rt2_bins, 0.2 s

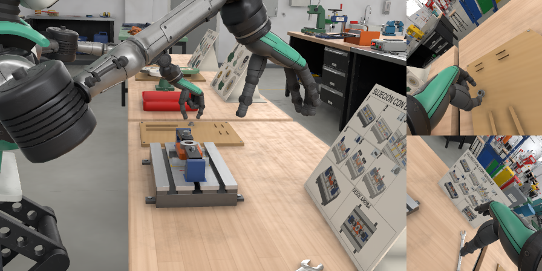R 467 -401 258, 0 1 -100, 100 0 0, 96, tips 15 -12 123, 21 106 124, 4 106 125, -13 107 122, -28 104 102. L 667 440 36, 1 -1 -100, -100 8 -1, 17, tips 15 -25 124, 15 -70 126, 6 -43 74, -10 -40 66, -21 -39 60. Base. Camera 32 -1099 437, 39 88 -27, 92 -39 4

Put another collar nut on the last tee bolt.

0 128 128 128 128 128 128 0 128 128 128 128 128 128 128 128 128 128 128 128 128 128 128 128 128 127 128 128 103 210 128 128 128 128 128 128 128 128 128 128 128 128 128 128 128 128 128 128
